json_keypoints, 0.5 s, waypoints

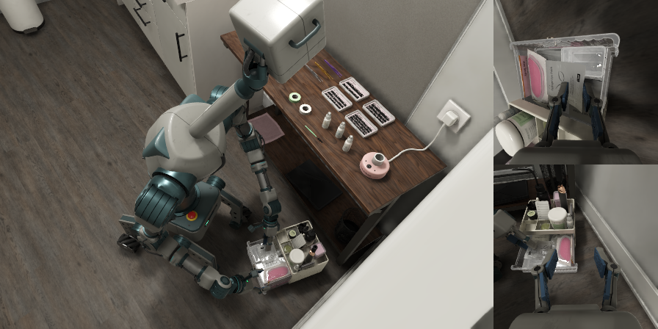R 477 -145 297, 59 57 -57, 70 -71 1, 64. L 423 51 148, 15 -48 -87, -62 64 -46, 25. Base. Camera 535 -558 1772, -20 51 -84, 91 41 3
{"right": {"points": [405.7, -214.0, 365.3, 447.2, -115.2, 297.0, 506.1, -174.9, 297.9]}, "left": {"points": [405.6, 107.9, 252.1, 409.5, 65.2, 137.8, 437.5, 36.5, 158.3]}, "base": [0.0, 0.0, 0.000]}

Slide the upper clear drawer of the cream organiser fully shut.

{"right": {"points": [405.7, -214.2, 365.2, 447.2, -115.4, 297.0, 506.1, -175.1, 297.8]}, "left": {"points": [421.2, 75.6, 276.7, 406.1, 67.0, 155.8, 437.4, 35.5, 162.5]}}
